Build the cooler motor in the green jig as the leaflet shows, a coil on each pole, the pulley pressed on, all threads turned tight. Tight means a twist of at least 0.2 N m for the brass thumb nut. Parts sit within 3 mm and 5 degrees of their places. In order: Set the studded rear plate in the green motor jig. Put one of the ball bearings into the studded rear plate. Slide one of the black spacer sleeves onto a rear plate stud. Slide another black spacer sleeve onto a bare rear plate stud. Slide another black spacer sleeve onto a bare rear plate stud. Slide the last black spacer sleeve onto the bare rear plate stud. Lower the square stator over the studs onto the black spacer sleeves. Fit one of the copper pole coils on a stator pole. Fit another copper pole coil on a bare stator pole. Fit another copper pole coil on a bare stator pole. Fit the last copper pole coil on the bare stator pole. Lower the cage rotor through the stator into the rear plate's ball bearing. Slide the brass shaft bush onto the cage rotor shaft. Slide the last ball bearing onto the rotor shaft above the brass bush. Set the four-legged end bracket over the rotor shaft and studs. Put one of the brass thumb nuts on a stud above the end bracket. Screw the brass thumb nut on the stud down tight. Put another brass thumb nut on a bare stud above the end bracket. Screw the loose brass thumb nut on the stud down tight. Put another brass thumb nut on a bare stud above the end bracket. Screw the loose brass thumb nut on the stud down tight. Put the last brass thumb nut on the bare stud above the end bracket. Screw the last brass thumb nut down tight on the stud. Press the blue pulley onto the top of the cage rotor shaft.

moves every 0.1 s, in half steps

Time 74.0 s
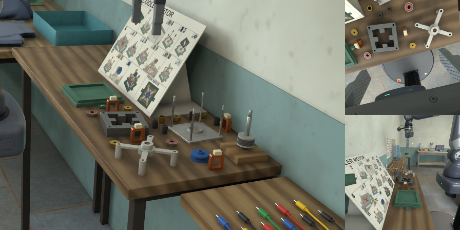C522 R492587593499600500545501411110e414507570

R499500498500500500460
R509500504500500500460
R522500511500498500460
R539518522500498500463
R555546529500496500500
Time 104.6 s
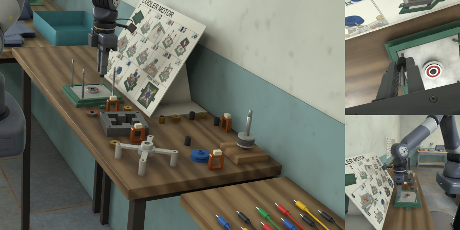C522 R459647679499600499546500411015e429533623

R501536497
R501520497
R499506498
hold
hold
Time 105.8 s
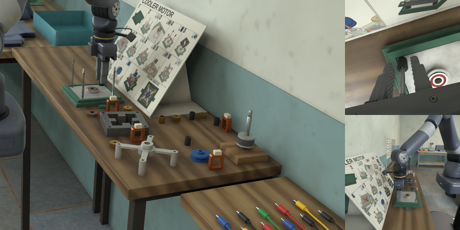C522 R459653679499600500546500411028e431536625

R501478497
R501454497
R501424497
R502406495
R510406481
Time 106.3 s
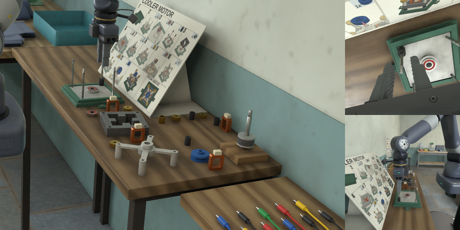C522 R460636678500600500546500411028e428529619

R525416463500500500506
R544448439
R560480422
R566500412
R564510413
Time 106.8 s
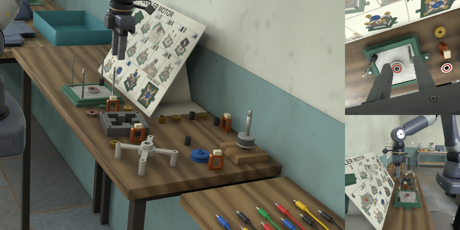C522 R474627660499600500546500411034e430522606

R566514412
R566516412
R565518414
R565518414
R565518414
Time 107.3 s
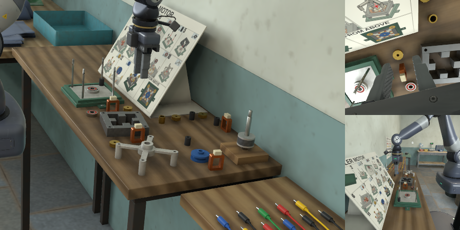C522 R492632637499600500546501411034e439521597

R563518415
R564520413
R563518415
R566520412
R567522413
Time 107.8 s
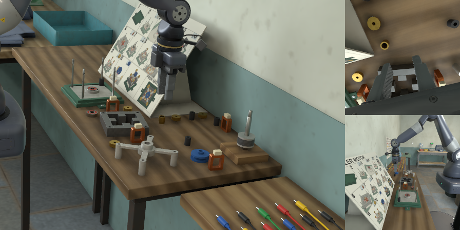C522 R510638614499600501546501411034e449525588

R561524416
R560528419
R558536423
R549542432
R530542459
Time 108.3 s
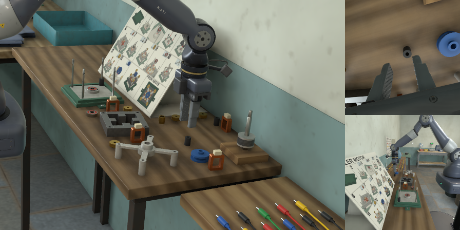C522 R525648594499600501546501411034e462533580

R510538485
R501522497
hold
hold
hold
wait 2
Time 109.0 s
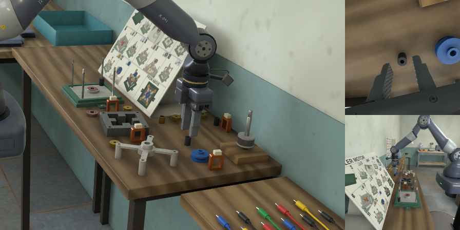C522 R526652593499600500546501411034e465536580

R498498501
R496498502
hold
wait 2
R499514498
R501526497
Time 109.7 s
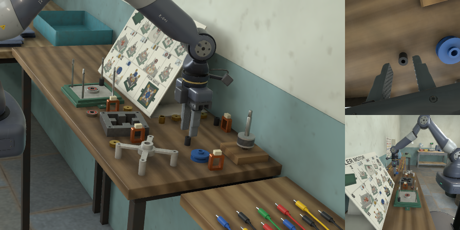C522 R526653594499600500546501411034e465537580

R501528497
R499522498
R497512499
R497502499500500500500
hold
hold
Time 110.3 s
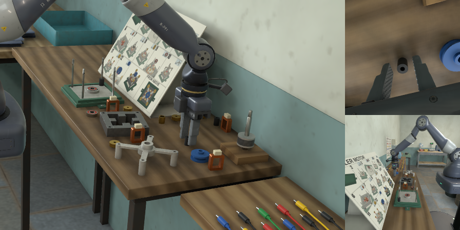C522 R526658593499600500546501411034e468540580

R500498500500500500466
hold
hold
hold
hold
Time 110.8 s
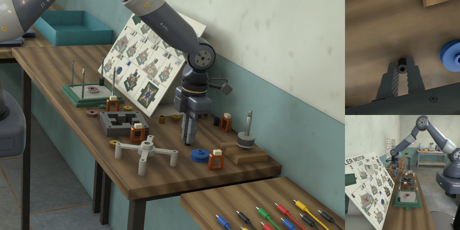C522 R526658593499600500546501411015e468540580

hold
R497496499
R497480499
R494460506
R474450528
R454450550
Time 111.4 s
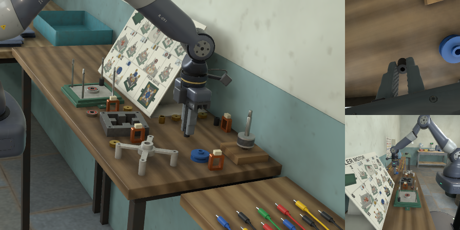C522 R524651596499600500546501411015e463535581

R442452564
R436458571
R436462574
R436466574
R434466575
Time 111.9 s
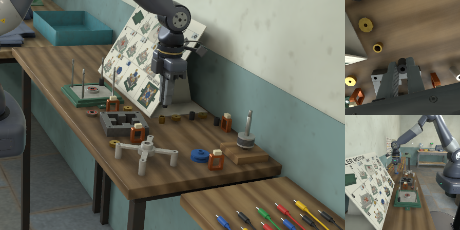C522 R507640615499600500546500411015e450525589

R434466575
R436468574
R436468574
R434468575
R432468576
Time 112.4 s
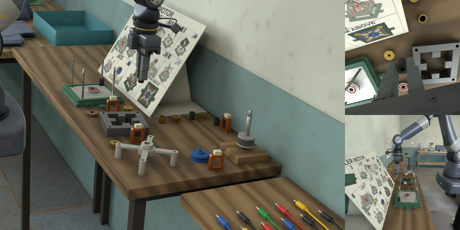C522 R489631636499600500546500411015e437520595

R434468575
R434472575
R437480573
R446488564
R465508540
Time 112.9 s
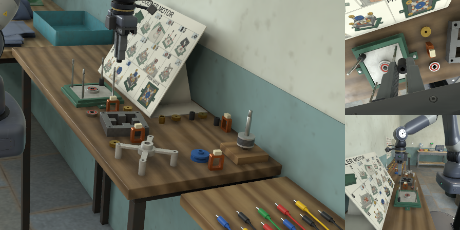C522 R472625656499600499546500411015e428519602

R485524515
R498518501
R499506498
hold
hold
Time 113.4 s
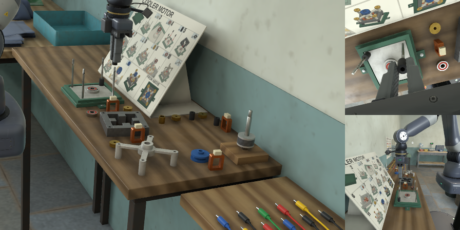C522 R470629658499600500546500411015e429520604

hold
hold
R501498497
R502498495
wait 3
R499506498
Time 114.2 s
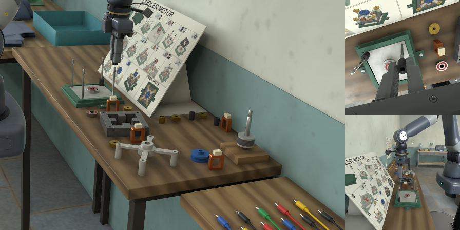C522 R471629657499600500546500411015e429520604

R500514500
R500516500
R499514498
R499512498
R499510498
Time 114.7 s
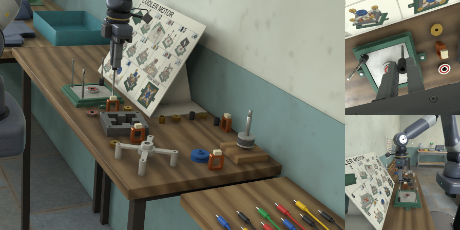C522 R471633658499600500546500411015e430522606

R499506498
hold
hold
hold
R501516497
R499538498
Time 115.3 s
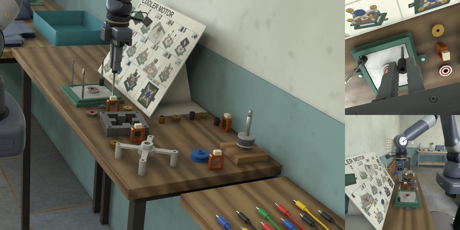C522 R471636658499600500546500411015e431522607

R499556498
R499562498
R501558497
R498552496
R499534498
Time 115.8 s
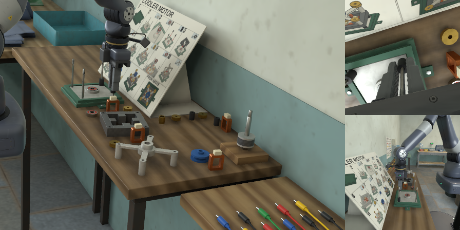C522 R471652658499600499546500411015e436529613

R499520498
hold
hold
hold
R499500498500500500513
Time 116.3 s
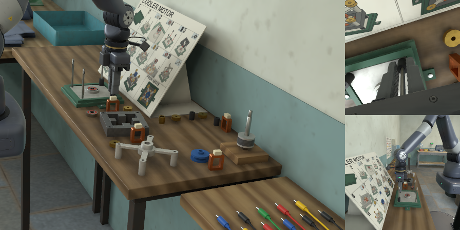C522 R471653658499600500546500411015e437530614

hold
hold
hold
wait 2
R501478497
R501454497
